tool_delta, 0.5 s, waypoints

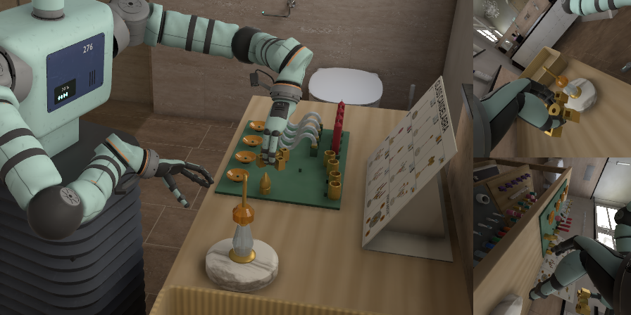R -71 735 1181, 73 58 -36, 48 -7 87, 79, tips 13 -7 104, 18 84 106, 3 86 105. L 88 608 1128, -1 100 1, 23 -1 97, 26, tips 13 -19 104, 19 -58 105, 6 -58 105. Base. Camera 818, 1 48 88, 100 -2 0

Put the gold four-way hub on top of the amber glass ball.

R500499500500500500501t500499500i500502500m500500500 L533378437500499518486t502477493i499511497m499511496 B500500500
